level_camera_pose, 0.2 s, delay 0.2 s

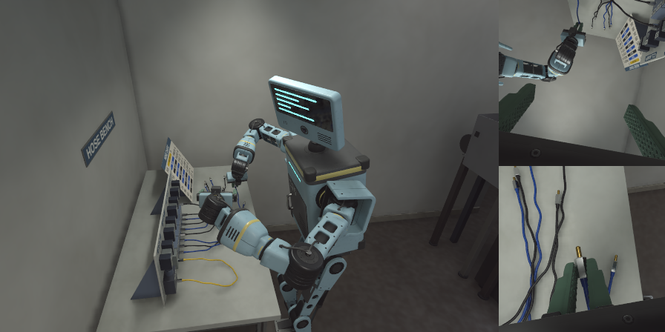R -75 936 1455, -14 87 48, 97 1 26, 14. L -110 634 933, -1 33 95, -100 0 -1, 110. Base. Camera 1085, 0 49 87, 100 -1 0
R481734614486587548597501526014 L472658483499533595400500499110 B500500500

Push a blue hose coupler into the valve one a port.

R481734614486587548597501526000 L472659483499533594400500499110 B498509548
